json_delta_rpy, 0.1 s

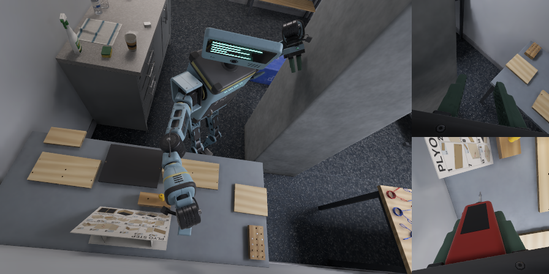R 513 -628 1148, -1 0 -100, -72 69 0, 42. L 275 303 1367, 76 -13 -64, -17 -99 0, 40. Base. Camera 549 -718 2058, -29 41 -87, 62 77 15

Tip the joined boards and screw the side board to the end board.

{"right": {"grip": 0.29}, "base": {"forward": -1.7, "left": -0.5, "turn_left": -0.7}}
